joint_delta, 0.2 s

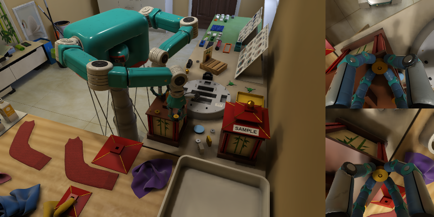R joints 91 32 -84 68 97 -82 144, 552 -117 194, 0 -1 -100, -3 -100 1, 23, tips 0 -18 123, 19 0 123, 0 19 124, -18 0 123. L joints 94 19 -79 91 -87 84 -143, 389 -33 192, 0 0 -100, -61 79 0, 23, tips 0 18 123, 18 0 123, 0 -19 123, -18 0 123. Torso joints 449. Base. Camera 967 -697 872, -49 57 -66, 78 63 -2

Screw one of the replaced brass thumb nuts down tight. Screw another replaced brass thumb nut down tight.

R508505509500504486455516t500491500i509500499m500510499r490500499 L500501500500501500510516t500509500i510500500m500491500r490500500 B500500500
